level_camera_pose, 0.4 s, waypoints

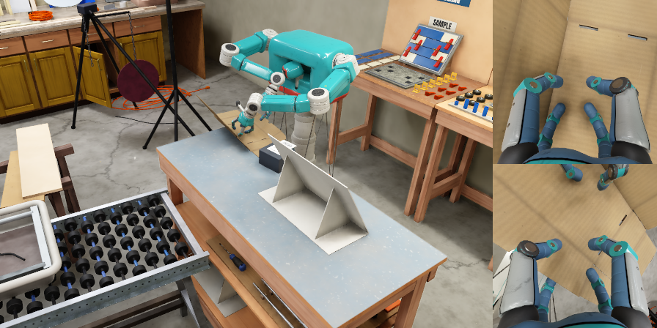R 64 1025 2069, -45 86 -25, -47 1 88, 51, tips 0 -32 123, 33 0 123, 0 33 123, -45 0 124. L -26 1043 1952, -32 86 38, 16 -35 92, 45, tips 0 29 123, 30 0 123, 0 -29 122, -28 0 122. Base. Camera 1067, 0 54 84, 100 0 0
R516756767455586475453501588051t500500500i500500500m500500500r500500500 L493761738468586538516465592045t500500500i500500500m500500500r500500500 B500500500

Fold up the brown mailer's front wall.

R512751765456586476453501588006t500519491i472500487m500472487r541500486 L494765737469587538516465592073m500472503r466500502
